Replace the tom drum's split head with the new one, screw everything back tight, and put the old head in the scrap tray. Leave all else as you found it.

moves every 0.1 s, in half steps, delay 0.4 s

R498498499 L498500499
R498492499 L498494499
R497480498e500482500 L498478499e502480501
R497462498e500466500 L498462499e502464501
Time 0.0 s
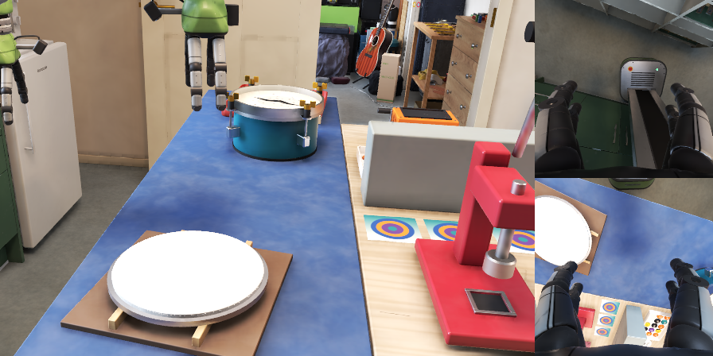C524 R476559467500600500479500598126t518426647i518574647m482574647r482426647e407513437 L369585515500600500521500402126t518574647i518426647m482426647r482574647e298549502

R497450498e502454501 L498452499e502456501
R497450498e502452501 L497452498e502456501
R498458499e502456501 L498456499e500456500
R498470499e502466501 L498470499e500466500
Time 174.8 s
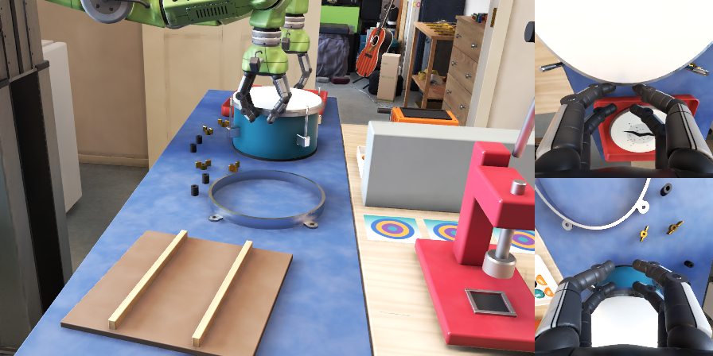C524 R499588531500600500403500523024t518480646i518520647m482520647r482480647e422529526 L514588596500600501402500522022t518519647i518481647m482482646r482517646e441543611

R498510503 L496510495
R498508503 L496508495
R499504506 L496504495
hold
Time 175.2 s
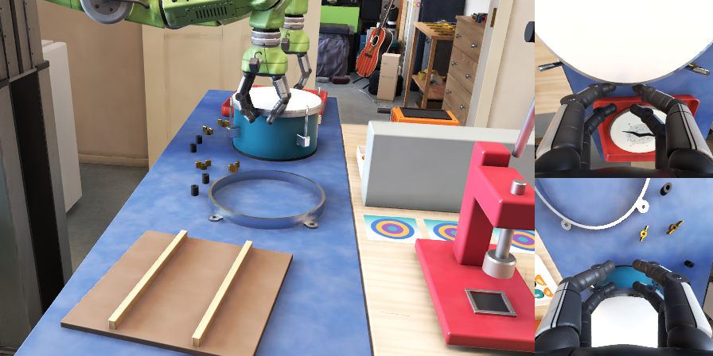C524 R499588531500600500403500522024t518480646i518520647m482520647r482480647e422530526 L514588596500600501402500522022t518519647i518481647m482482646r482517646e440544611

hold
hold
hold
R496498502t500498500i500502500m500502500r500497500 L497498498t500499500i500501500r500501500
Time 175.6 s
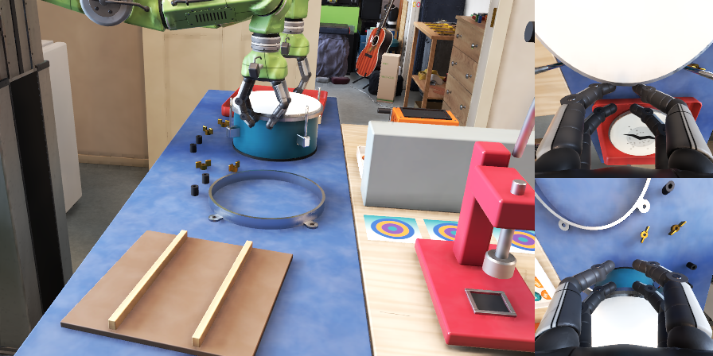C524 R499590531500600500403500522024t518480646i518520647m482520647r482480647e422531526 L514590596500600501402500522022t518519647i518481647m482482646r482517646e440544611

R497498501r500496500 L497498501t500501500i500499500m500498500r500502500
R497498498m500503500 L498498503t500502500i500498500m500497500r500504500
R498498496 L498498503t500503500i500498500m500496500
R496498495r500498500 L500498504i500498500
R496496495m500499500r500501500 L500496504
R498488496 L498488503
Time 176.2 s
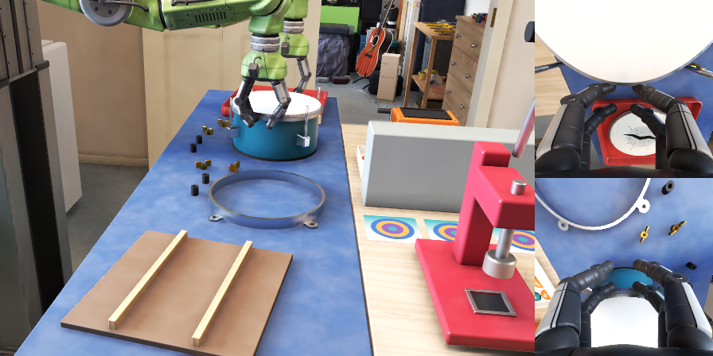C524 R499590531500600500403500522027t518479647i518521647m482521646r482479646e422531526 L514590596500600500402500522023t518519647i518481647m482482646r482518646e440544611

R498476499r500502500 L497476501
R497462501 L497462501500502500500
R497452501500508500500 L496452500500508500500
R502446504500534500500 L494446494500534500500
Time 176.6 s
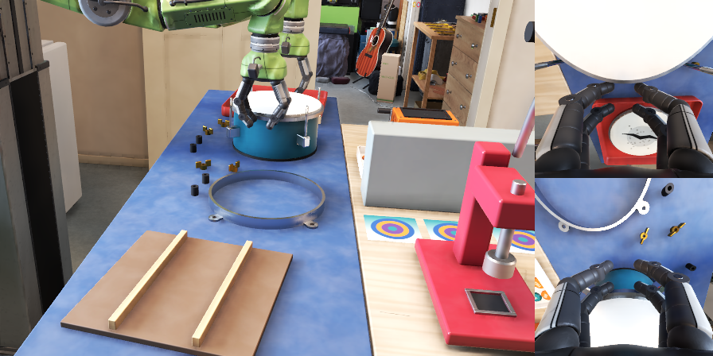C524 R499590530500600500403500522028t518478647i518522647m482523647r482476647e421531525 L514590597500600500402500522028t518522647i518479647m482478646r482521646e440544612

R509448505500564500500 L492450486500564500500
R514460508500584500500 L492462483500586500500
R519474511500594500500 L493474481502596501500
R522486514502598501500 L494484480502598501500
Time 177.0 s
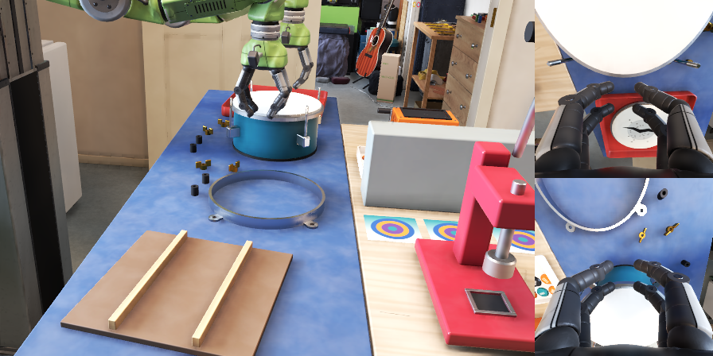C524 R499583530500600500403500525028t518478647i518522647m482522646r482478646e422528525 L514583597500600500403500525028t518522647i518478647m482478646r482521646e441542611

R526490516502598501500 L495490481499596502500
R523494516500588500500 L497494486499588502500
R521496515500574500500 L499494490500576500500
R515498509500554500500 L500498493500554500500
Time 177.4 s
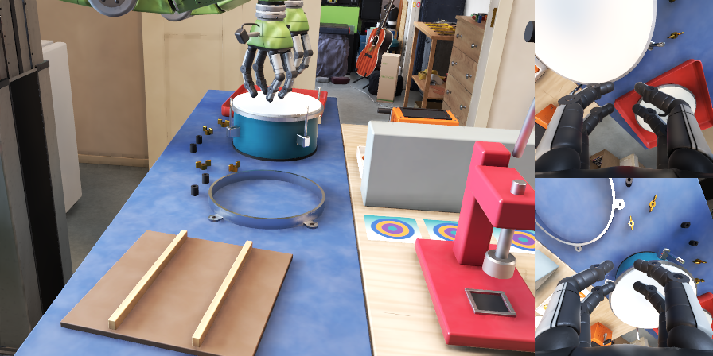C524 R502575532501600500432501574028t518478647i518522647m482522646r482478646e426526526 L513575593501600500433500574028t518522647i518478647m482478646r482521646e442538610

R509496505501534498500 L499498495500532500500
R501498503501516498500 L498498496500516500500
R497500501 Le495480501
L497498501
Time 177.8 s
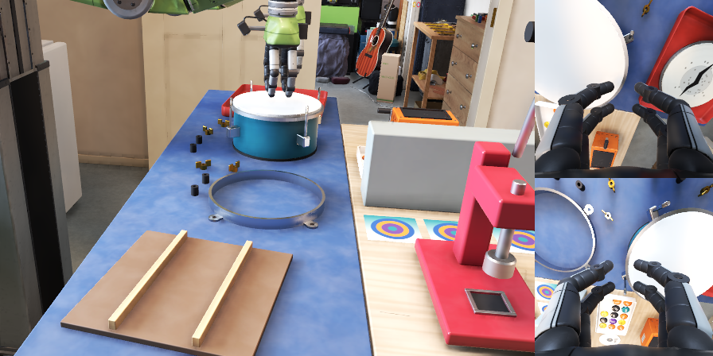C524 R508573535500600500491500600028t518478647i518522647m482522646r482478646e432527528 L513573590500600500492500600028t518522647i518478647m482478646r482521646e442535608

Le496486502
hold
hold
hold
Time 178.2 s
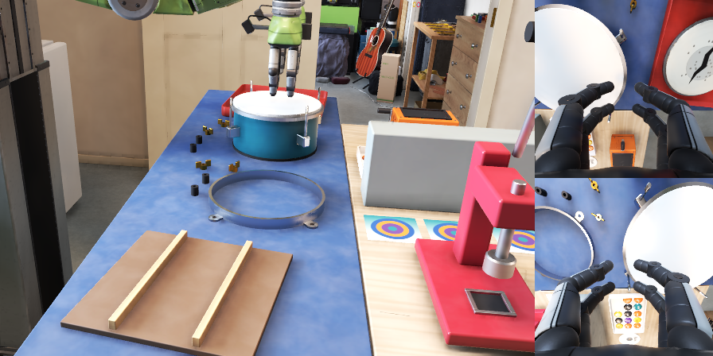C524 R509573536500600500508500600028t518478647i518522647m482522646r482478646e434528528 L513574589499600500508500600028t518522647i518478647m482478646r482521646e442533608

hold
B500495500
B499486500
R498498496 B499476500
B499466500
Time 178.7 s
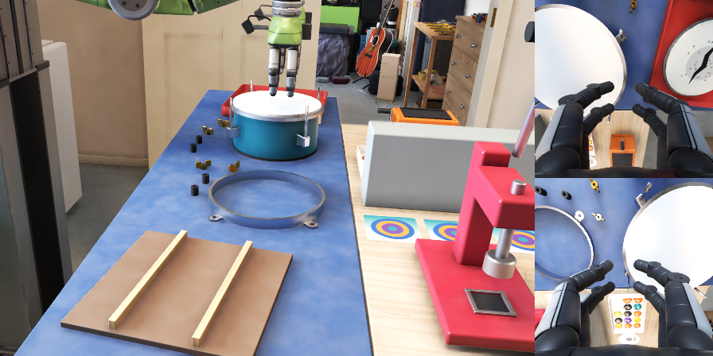C524 R509573536500600500507500600028t518478647i518522647m482522646r482478646e434528528 L513573589499600500507500600028t518522647i518478647m482478646r482521646e441532608

B499458500
R496500491500500500500 B498451501
B498446501
B498441500
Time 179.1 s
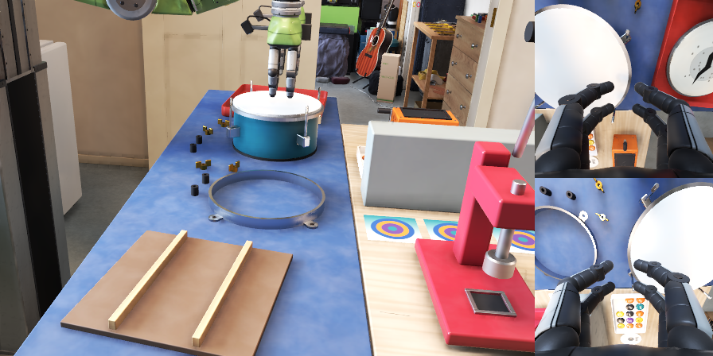C524 R509573532500600500507500600028t518478647i518522647m482522646r482478646e433528522 L513574585499600499507501600028t518522647i518478647m482478646r482521646e441532603

B498439500
B498439501
B498441501
R498498499 B498444500
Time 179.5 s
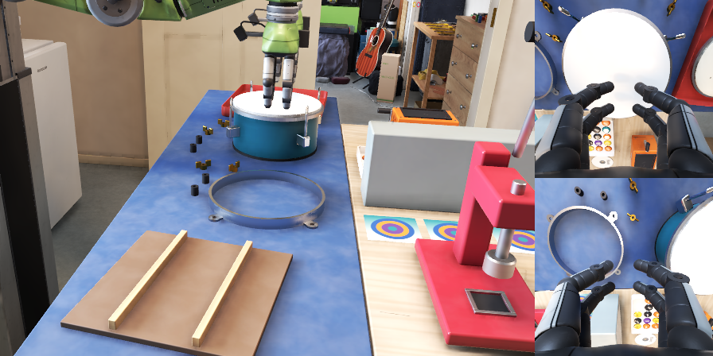C524 R506573510500600500507500600028t518478647i518522647m482522646r482478646e431528502 L510573563499600500507500600028t518522647i518478647m482478646r482521646e439532582

B498448500
B498454500
B498462500
B499470500
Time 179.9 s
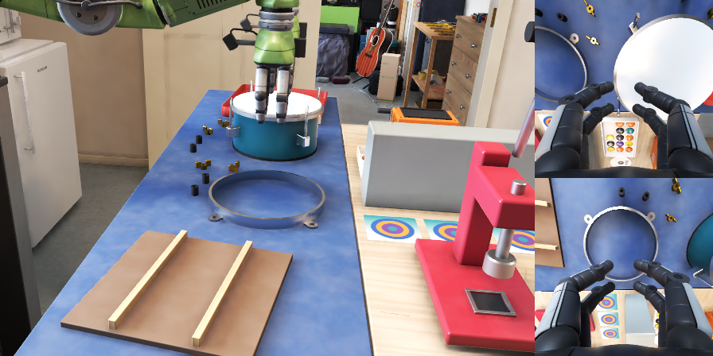C524 R504573484500600500507500600028t518478647i518522647m482522646r482478646e428527476 L507573538499600500507500600028t518522647i518478647m482478646r482521646e436532557

B499479500
B500490500
hold
hold
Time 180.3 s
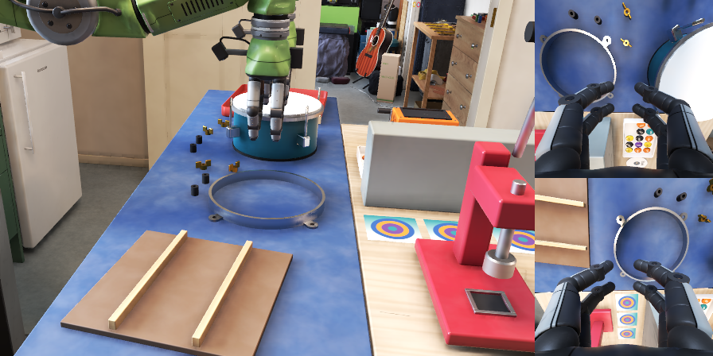C524 R501573463500600500507500600028t518478647i518522647m482522646r482478646e426527456 L505573517499600500507500600028t518522647i518478647m482478646r482521646e433532537

hold
hold
hold
R496500495i500499500 L496498495t500499500i500501500
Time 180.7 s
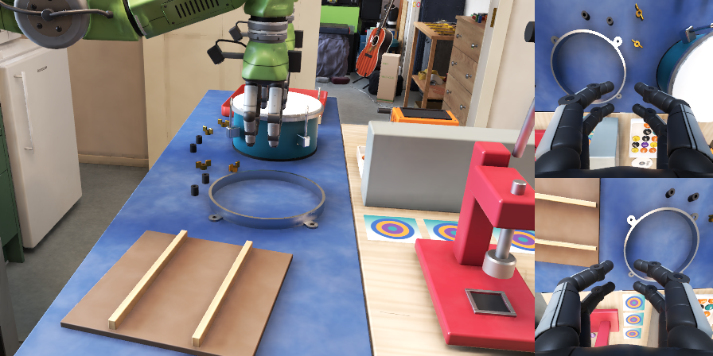C524 R501573458500600500507500600028t518478647i518522647m482522646r482478646e426527451 L505573511500600500507500600028t518522647i518478647m482478646r482521646e433532531

R498508496t500503499i500496499m500496499r500504499 L496508495t500498500i500502500m500501500r500499500
R499520497t500511496i500483494m500484494r500516494 L498522496t500492497i500511497m500510497r500490497
R500542496t500503499i500496499m500496499r500504499 L498542496t500498500i500502500m500502500r500498500
R499562497t500510497i500486495m500486495r500514495 L498562499501498498500t500496499i500505499m500505499r500495499
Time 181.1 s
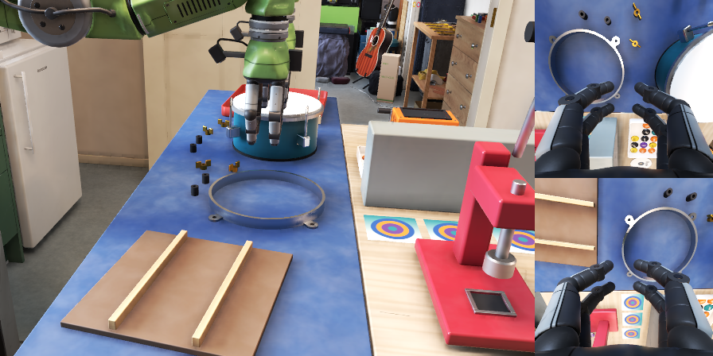C524 R501573459500600500507500600028t518478647i518522647m482522646r482478646e426527451 L505573513499600500507500600028t518522647i518478647m482478646r482521646e433532531

R499578497t500496502i500507503m500507503r500493503 L498578499t500502501i500496501m500498501r500503501
R498586499m500507503r500493503 L497584498i500497501m500498501
R497584498501500498500 L496582500r500503501
R496572500t500497501 L497570501m500499501
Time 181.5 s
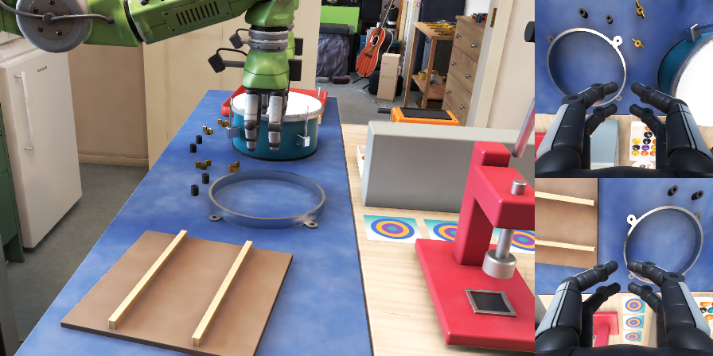C524 R501578458500600500507500600010t518485644i518512643m482512643r482488643e425530450 L505578511499600500507500600016t518517645i518484645m482483645r482516645e432535531

R497550501 L497548501
R497530501 L496530502
R497512501 L496514502
hold
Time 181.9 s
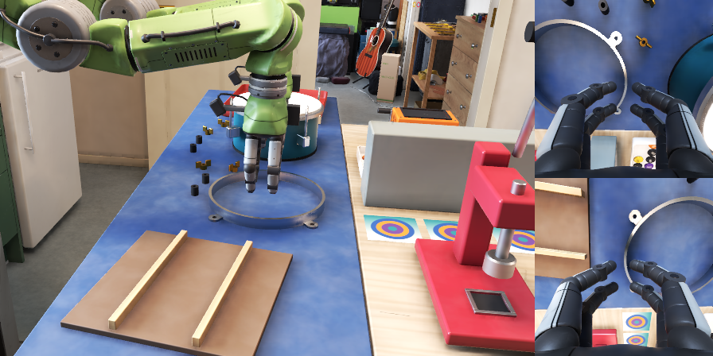C524 R501596457499600500507500600019t518482646i518517646m482517646r482482646e424537450 L505596511499600501506499600021t518518646i518481647m482481646r482518646e430541531

hold
hold
hold
hold
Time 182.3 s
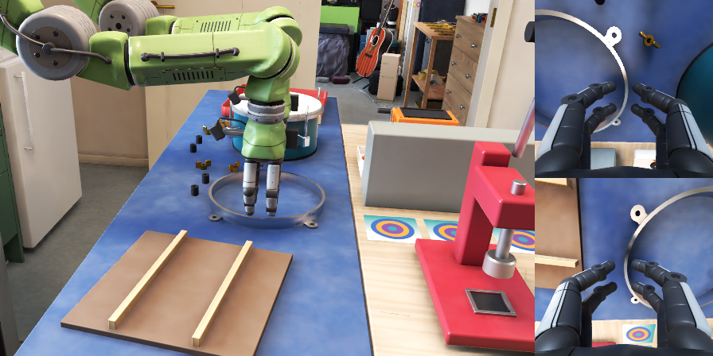C524 R501604457500600500507500600022t518481646i518518646m482518646r482481646e424539450 L504604511500600500506500600022t518518646i518481647m482481647r482519646e430543531

hold
L499498502
hold
L499498502
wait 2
R499506502 L497506501
R500514504 L498514503
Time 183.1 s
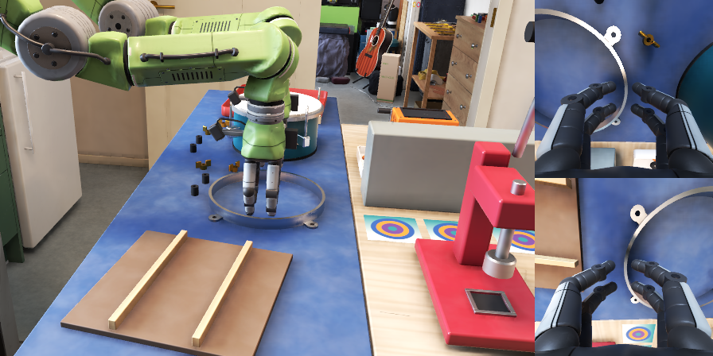C524 R501604457500600500507500600022t518481646i518518646m482519646r482481646e424539450 L505604511500600500506500600022t518518646i518481647m482481647r482519646e430543531

R500520504500498500500 L498522503
R500524504 L498526503
R499522502 L497522501
R497516501t500502500i500498500m500498500r500502500 L497518501t500498500i500503500m500503500r500498500
R496512500t500504500i500496500m500495500r500505500 L497510501t500496500i500505500m500505500r500495500
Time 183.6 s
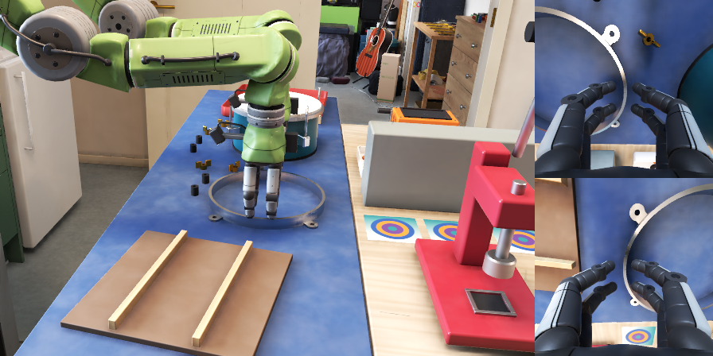C524 R501607458500600500507500600022t518481646i518518646m482519646r482481646e424539450 L505606512500600500506500600022t518518646i518481647m482481647r482519646e430543531

R497506501t500504500i500496500 L497504501t500496500i500505500m500505500
Rt500504500i500495500m500495500r500505500 Lt500496500i500506500m500506500r500495500
Rt500504500i500495500m500495500r500505500 Lt500496500i500505500m500506500r500495500
Rt500504500i500495500m500495500r500505500 Lt500496500i500506500m500506500r500495500
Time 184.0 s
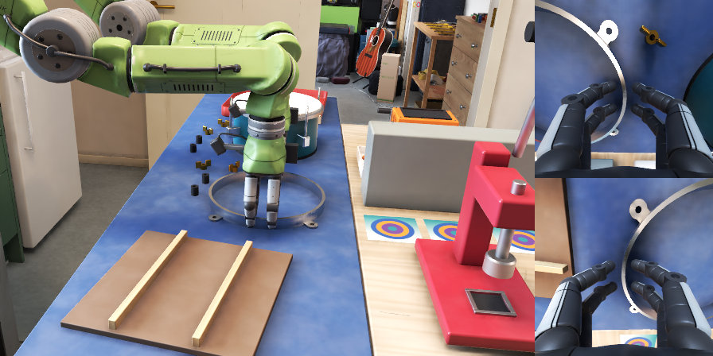C524 R502611458500600500506500600020t518482646i518518646m482518646r482482646e425540450 L505611512500600500506500600019t518517646i518482647m482482647r482518646e430544531

Rt500504500i500495500m500495500r500505500 Lt500496500i500506500m500506500r500495500
Rt500504500i500495500m500495500r500505500 Lt500496500i500506500m500506500r500495500
Rt500504500i500499500m500500499r500505500 Lt500496500i500501499m500501499r500495500
Rt500504501m500500499r500500499 Lt500499500i500504498m500504498r500498499
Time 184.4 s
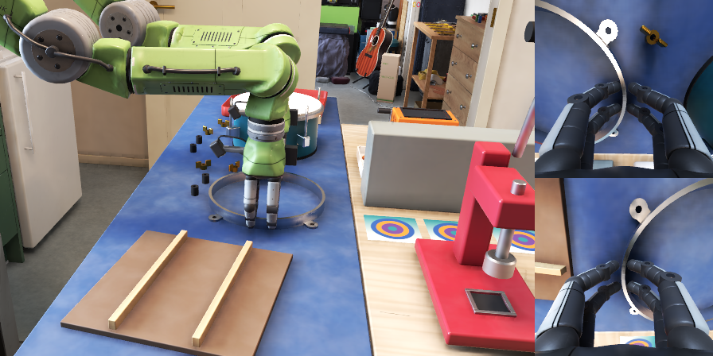C524 R502612458500600500506500600009t518487646i518512646m482512647r482488647e425540450 L505612512500600500506500600008t518512646i518489647m482489647r482512647e430544531

Rt500505498i500490496m500489496r500510496 Lt500487493i500522488m500522488r500480489
Rt500517490i500471483m500470484r500527484 Lt500476485i500538474m500539474r500465476
Rt500528480i500457468m500457469r500541469 Lt500469478i500546462m500546462r500456464
Rt500531478i500455463m500455464r500544464 Li500545463
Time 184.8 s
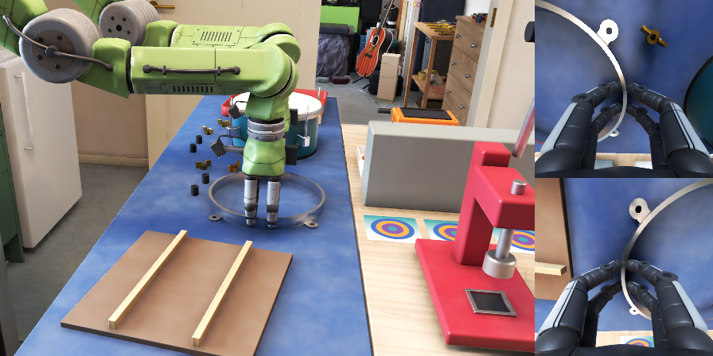C524 R502612458500600500506500600003t518492647i518510647m482510647r482492647e425540450 L505612512500600500506500600002t518509647i518491648m482491648r482509647e430544531

R497488498i500456464 L497488501m500544463r500457465
R497476498t500529479r500543465 L497474501
R498460499 L497458501
R497444501 L497444501500500500500
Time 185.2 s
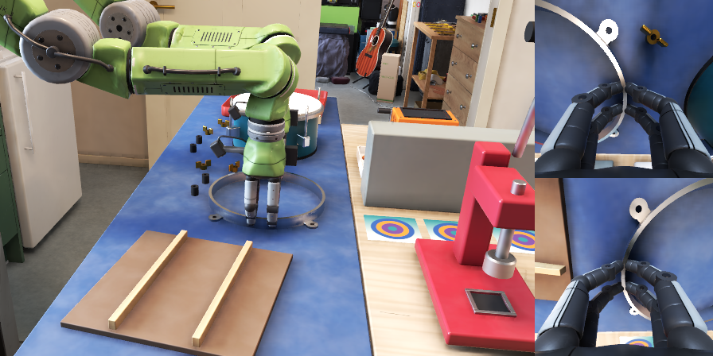C524 R502612459500600500506500600000t518494646i518507646m482507646r482494646e425540450 L505612512500600500506500600000t518507645i518493646m482493646r482507646e430544531

R497424501 L499426502
R497410501 L497412501
R500402500 L497404501
R498404499 L497404501
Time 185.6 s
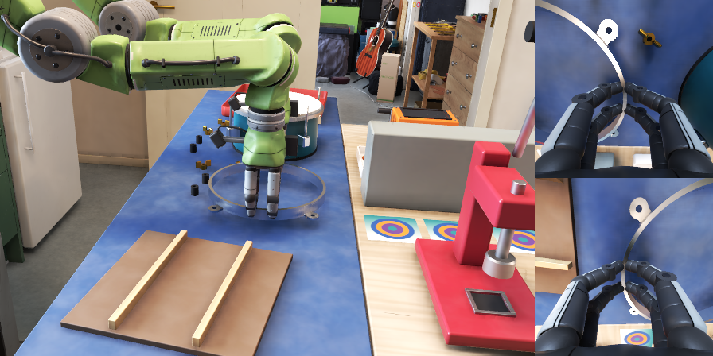C524 R502606458500600500506500600000t518494645i518507646m482507646r482494646e424540450 L505606512500600500506500600000t518506645i518493646m482493646r482507646e429543532

R498408499 L499408502
R498418499 L500416500
R498438499 L499438502
R498460499 L497460501
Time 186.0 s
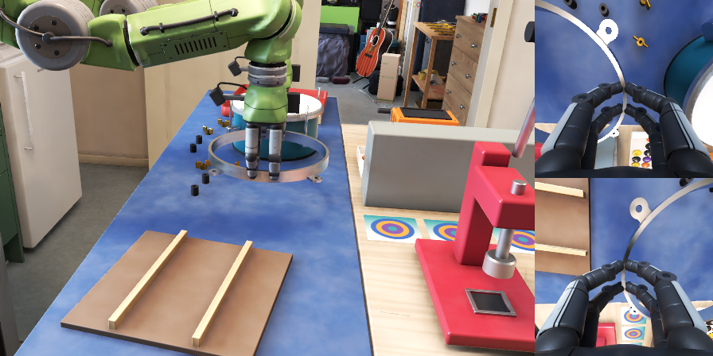C524 R502587458501600500506500600000t518494645i518507646m482507646r482494646e424535450 L505587512501600500506500600000t518506645i518493646m482493646r482507646e430540531

R497480501 L497480501
hold
hold
hold
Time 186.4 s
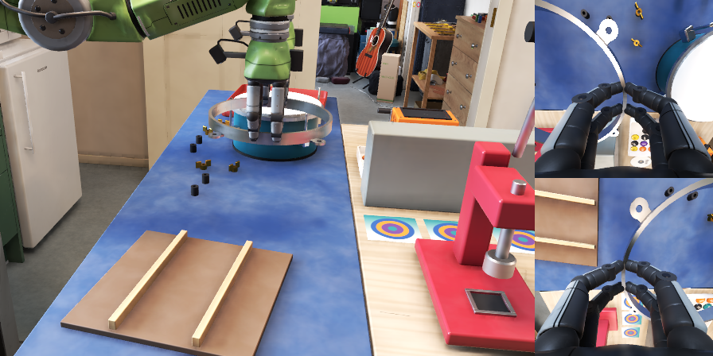C524 R501572458500600500506499600000t518494645i518508646m482507646r482494646e426528451 L505572512500600500506500600000t518506645i518493646m482493646r482507646e433533531

hold
B500503500
B500509500
B501519500
R499496506 B501529500
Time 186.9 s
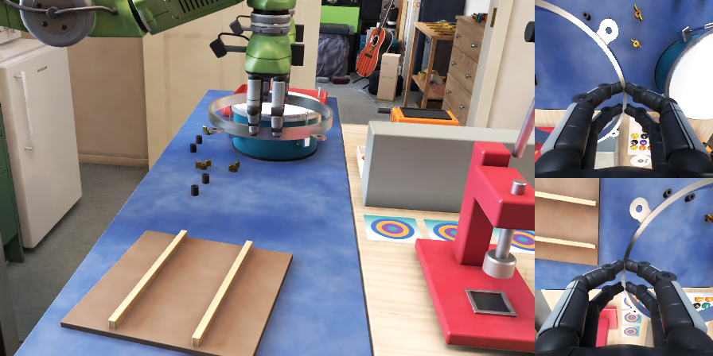C524 R502571458500600500506500600000t518494645i518507646m482507646r482494646e427527451 L505571512500600500506500600000t518506645i518493646m482493646r482507646e433532531

B502538501
B502546501
B502552501
B502556500
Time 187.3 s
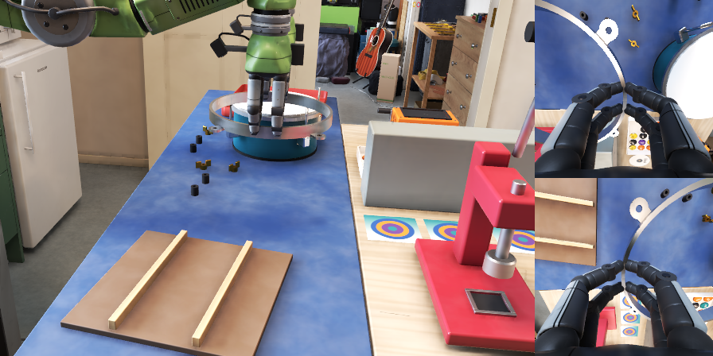C524 R502571461500600501506499600000t518494645i518507646m482507646r482494646e427527455 L505570514500600501506499600000t518506645i518493646m482493646r482507646e434532535

B502560500
B502561500
B502561501
B502558501
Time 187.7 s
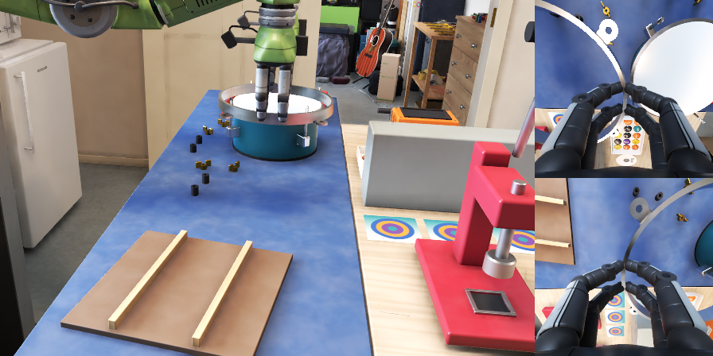C524 R504571482500600500505500600000t518494645i518507646m482507646r482494646e429527474 L507571535500600500506500600000t518506645i518493646m482493646r482507646e436532554

B502555501
B502549501
B502542500
B501534500
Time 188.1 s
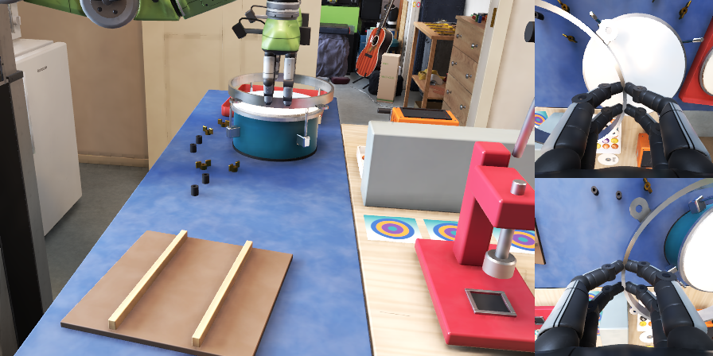C524 R507571508500600500505500600000t518494645i518507646m482507646r482494646e432527500 L510571561500600500506500600000t518506645i518493646m482493646r482507646e438532580

B501526500
B501515500
B500506500
R497498493
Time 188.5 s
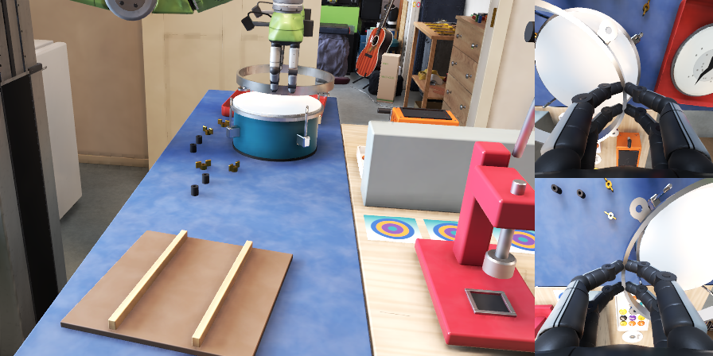C524 R510571531500600500505500600000t518494645i518507646m482507646r482494646e434527521 L512571584500600499506501600000t518506645i518493646m482493646r482507646e441532601

Li500544465
hold
hold
hold
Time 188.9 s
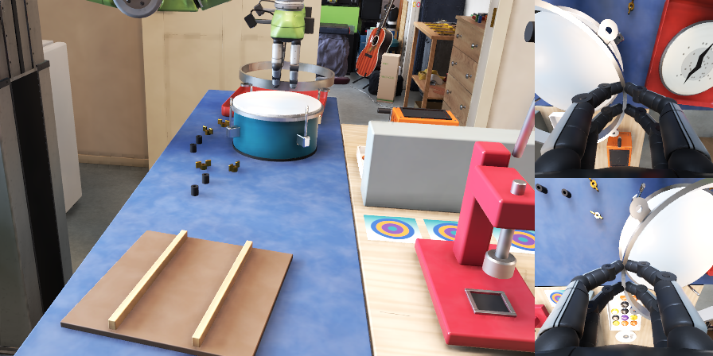C524 R510571538500600500505500600000t518494645i518507646m482507646r482494646e435527529 L513571591500600500506500600000t518506645i518493646m482493646r482507646e441531609

R485498505500506500500 L498500503500506500500
R473500502500512500500 L497502501500512500500
R460510501500520500500 L495510497500518500500
R454520502500522500500 L493518496501522498500
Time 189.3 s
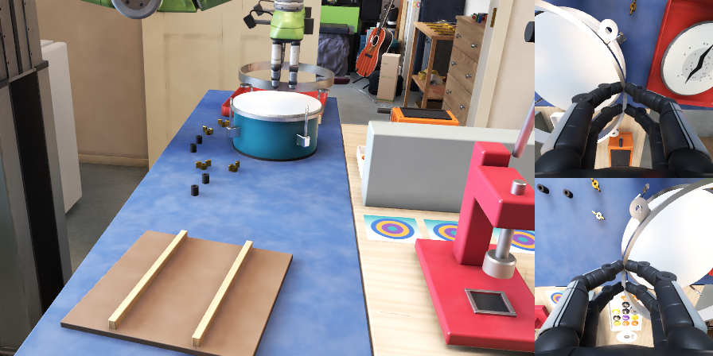C524 R510571536500600501505499600000t518494645i518507646m482507646r482494646e435527529 L513571590500600500506500600000t518506645i518493646m482493646r482507646e441532609

R465524504500516500500 L494524499501516498500
R482520503499508502500 L496522500500508500500
R495514501 L499512502
R499504502
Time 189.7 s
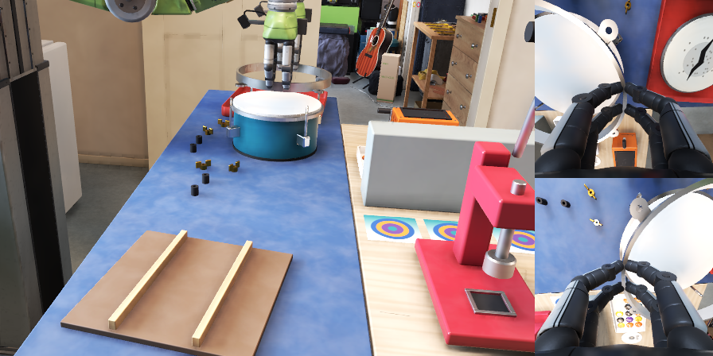C524 R506572537500600500514500599000t518494645i518507646m482507646r482494646e431530529 L513572590499600500514500599000t518506645i518493646m482493646r482507646e441532609

hold
hold
hold
hold
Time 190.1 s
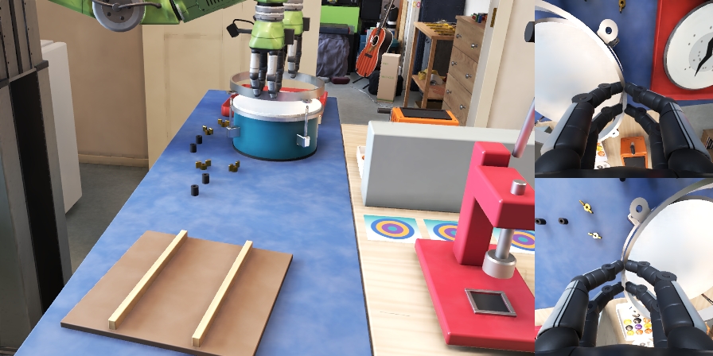C524 R501577538500600500522500598000t518494645i518507646m482507646r482494646e427534529 L512577590499600500522500597000t518506645i518493646m482493646r482507646e440534609

hold
L498498499
hold
hold
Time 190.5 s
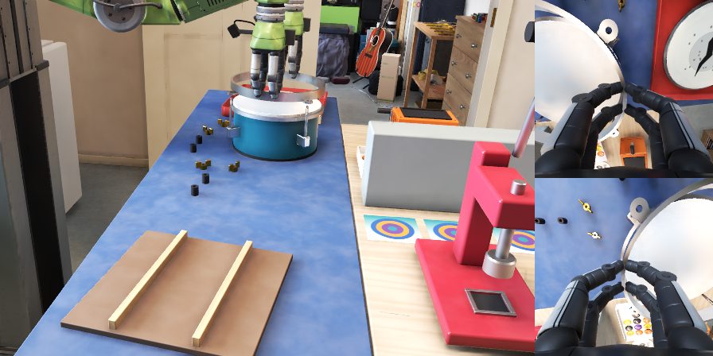C524 R501577538500600500522500598000t518494645i518507646m482507646r482494646e426534529 L513577590499600500522500597000t518506645i518493646m482493646r482507646e440534609

hold
hold
R496500500 L496498500
R497502498 L495502497
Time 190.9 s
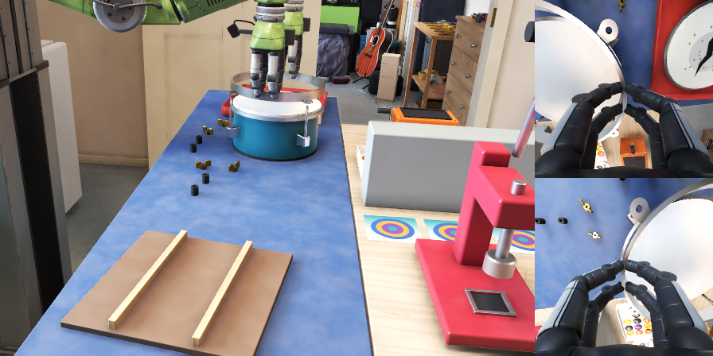C524 R501577538500600500522500598000t518494645i518507646m482507646r482494646e427534529 L513577590500600500522500598000t518506645i518493646m482493646r482507646e440534609

R498504496 L496504495
R498506499 L497504498
R497504501 L497504501
R496502502 L495502501
L496498500
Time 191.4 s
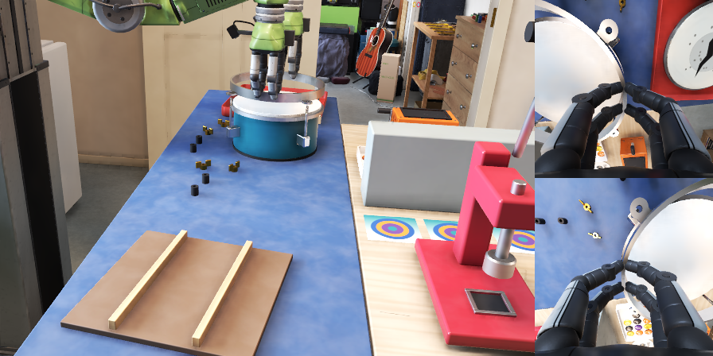C524 R501577537500600500521500598000t518494645i518507646m482507646r482494646e426534528 L512577590500600500522500598000t518506645i518493646m482493646r482507646e440534609

R496500500 L498498499
R498498499500502500500 L499500497
L501500498
R499500502500500500500 L499500502
